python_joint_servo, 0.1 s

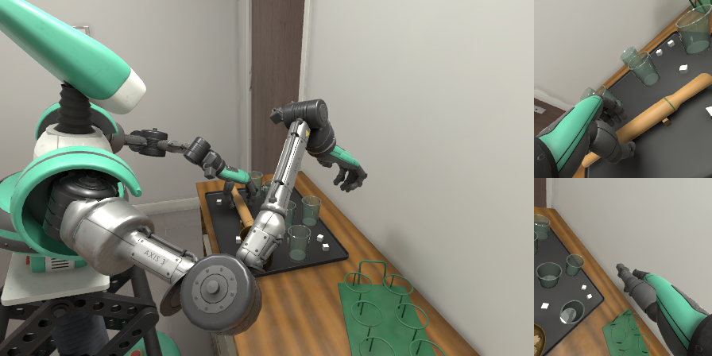R joints 77 60 -36 108 69 -93 26, 547 -280 1043, 0 -1 -100, 99 15 0, 0, tips 64 96 80, 23 80 104, 5 84 111, -13 78 106, -32 69 91. L joints 71 40 -69 129 31 -89 65, 472 39 868, 11 1 -99, -97 20 -10, 44, tips 15 -17 124, 22 -76 125, 4 -76 126, -12 -77 122, -28 -79 110. Torso joints 184. Base. Camera 117 -775 1387, 43 79 -44, 88 -47 2
right.servo_j([1.351, 1.048, -0.623, 1.882, 1.201, -1.616, 0.454])
right.gripper.move(0.000)
right.move_thumb(0.064, 0.096, 0.080)
right.move_index(0.023, 0.080, 0.104)
right.move_middle(0.005, 0.084, 0.111)
right.move_ring(-0.013, 0.078, 0.106)
right.move_little(-0.032, 0.069, 0.091)
left.servo_j([1.236, 0.694, -1.210, 2.244, 0.539, -1.553, 1.137])
left.gripper.move(0.044)
left.move_thumb(0.015, -0.017, 0.124)
left.move_index(0.022, -0.076, 0.125)
left.move_middle(0.004, -0.076, 0.126)
left.move_ring(-0.012, -0.077, 0.122)
left.move_little(-0.028, -0.079, 0.110)
torso.move(0.184)
base.move(0.000, 0.000, 0.000)

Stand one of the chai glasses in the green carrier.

right.servo_j([1.353, 1.047, -0.623, 1.882, 1.201, -1.617, 0.454])
right.move_thumb(0.064, 0.096, 0.079)
right.move_ring(-0.014, 0.079, 0.106)
left.servo_j([1.273, 0.836, -1.113, 2.297, 0.688, -1.543, 1.091])
left.move_index(0.021, -0.076, 0.125)
left.move_middle(0.004, -0.076, 0.125)
